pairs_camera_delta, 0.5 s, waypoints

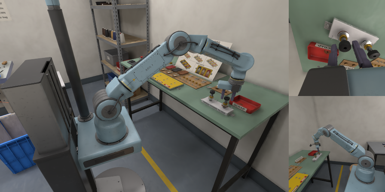R 460 12 822, 3 86 51, -91 -19 36, 36. Base. Camera 1386, -3 -86 -52

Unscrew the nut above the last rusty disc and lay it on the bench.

position x=-17 y=+4 z=-8 rotation rx=+2.3 ry=+58.3 rz=+34.6 | base forward=+0 left=+0 turn_left=+0.0
